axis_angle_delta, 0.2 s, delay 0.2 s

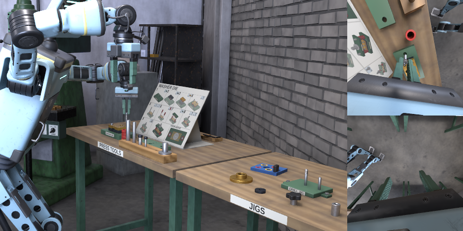R 429 -455 369, 0 -1 -100, 73 -68 0, 74. L 423 280 142, 0 0 -100, -100 3 0, 12. Base. Camera 477 -2015 514, 8 98 -17, 100 -7 2

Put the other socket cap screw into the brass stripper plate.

right position: 0.0 0.0 0.0; rotation: -0.99 0.07 0.08 0.1
left position: -3.6 4.3 -2.4; rotation: 0.01 0.01 1.00 20.0; gripper: 0.0
base: 0.0 0.0 0.0
